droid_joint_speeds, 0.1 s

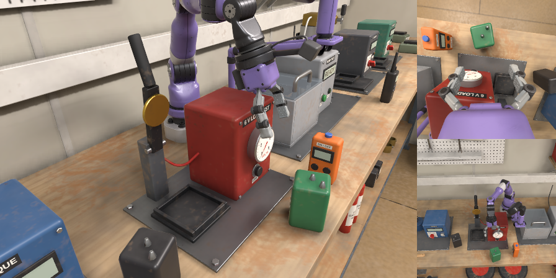R joints -57 27 71 -31 62 167, 172 398 1049, -5 36 -93, 99 17 1, 82. Camera 612 613 1287, -67 -57 -48, -63 77 -4

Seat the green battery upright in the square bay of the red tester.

[-0.12, 0.98, -0.90, -0.41, -0.05, -0.16, 0.00]
